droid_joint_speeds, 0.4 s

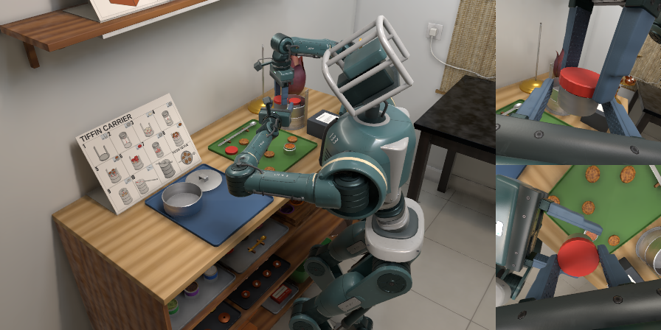R joints 125 66 -98 113 -67 107 12, 369 -302 280, 0 0 -100, 61 -80 0, 53. L joints 82 -2 -93 90 -51 -5 -46, 369 -307 249, 3 -100 1, -100 -3 1, 68. Torso joints 326. Base. Camera -2 1194 1050, 26 -78 -57, -95 -30 -3

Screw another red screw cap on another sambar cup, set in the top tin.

[0.00, 0.00, 0.00, 0.00, 0.00, 0.00, 0.00, 0.61, 0.00, 0.00, 0.00, 0.00, 0.00, 0.00, 0.00, 0.47, 0.000, 0.000, 0.000, 0.000]
